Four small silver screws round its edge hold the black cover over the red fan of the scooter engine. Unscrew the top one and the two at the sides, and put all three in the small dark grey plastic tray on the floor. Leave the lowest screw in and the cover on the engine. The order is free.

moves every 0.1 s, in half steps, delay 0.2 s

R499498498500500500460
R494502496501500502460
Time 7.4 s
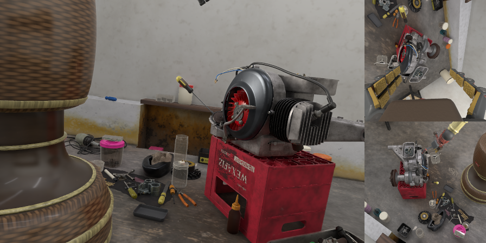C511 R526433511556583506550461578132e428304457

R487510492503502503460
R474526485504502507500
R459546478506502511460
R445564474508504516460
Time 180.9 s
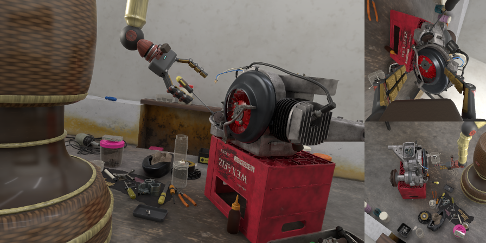C511 R515512486582556506547426548110e457367480

R480484504524510522500
R484486501518508517500
R490490501510504511500
R496494501506502504500
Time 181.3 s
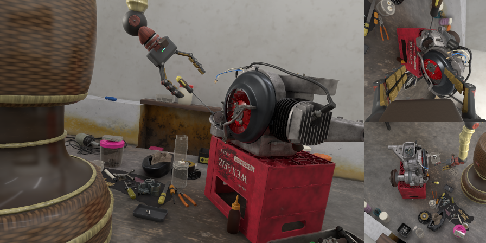C511 R510509487573568511562428530110e454357475

R500496500503500501500
hold
hold
hold
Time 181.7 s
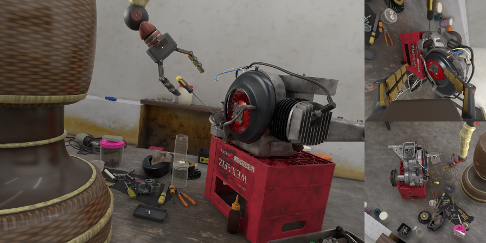C511 R509509487570570512566429527110e454356474

R499484503500500500460
R499468509498500501460
R499446515497500503460
R498428520497502505500
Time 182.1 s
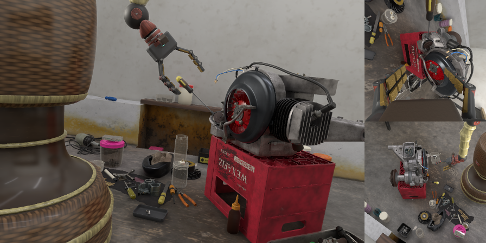C511 R509506488570570512566430527110e453353474

R499412523497502505500
R499410528496502506460
R504422539496502508460
R513440553496502508460
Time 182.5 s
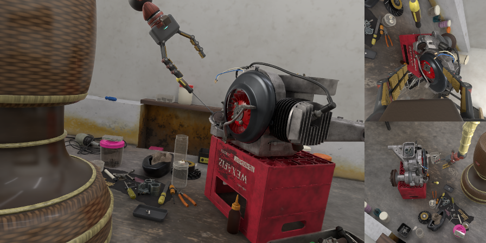C511 R509489493568573510569433528094e446336473

R522462566494502508460
R528478579494502508460
R533484586494500508460
R533486588494500508466
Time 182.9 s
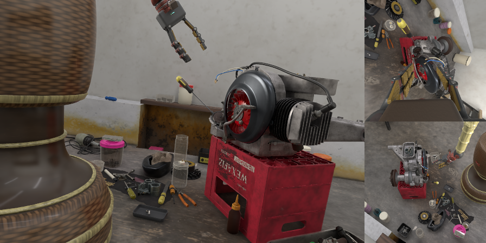C511 R513480507563577506573438530058e445328478

R531486587494502508500
R530488585496502508500
R531488582496500508500
R531488574496500508500
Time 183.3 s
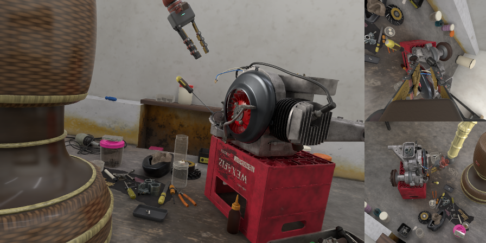C511 R520478526558581501577444532024e449327490

R521490556497502505500
R511492534
R504494513501500502500
R503494503
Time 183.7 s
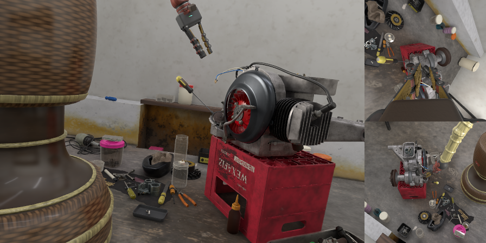C511 R525477539555584498579448532024e452329498

hold
hold
hold
hold
hold
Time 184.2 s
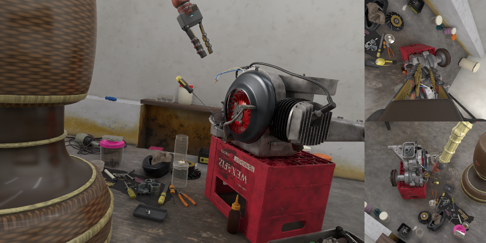C511 R525477540554584499580449532024e452329498

R501498496
R500498494
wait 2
R499496498
hold
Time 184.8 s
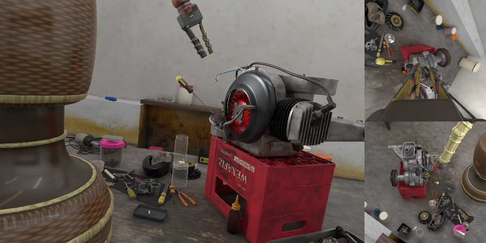C511 R525477539554584499580449532024e452329497

R499502498e501514502
R499514498e501526502
R499526496e501536504
R499524498e504532505
R499514498e504522505
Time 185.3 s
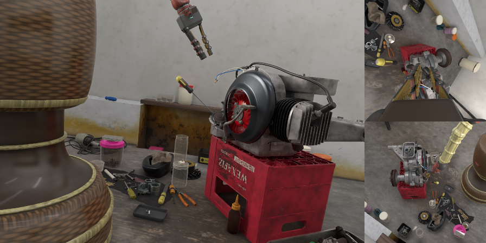C511 R525480539554584499580449532024e452332497

Re504510505
hold
hold
hold
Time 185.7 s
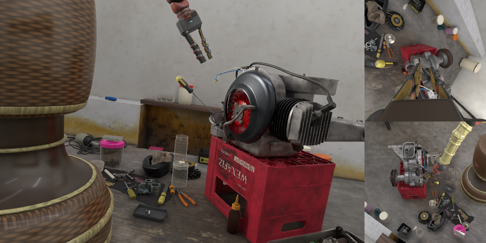C511 R525482539554584499580449532024e452334497

hold
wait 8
R496498489502498499514
R490498476504498501500
R479500456506496500500
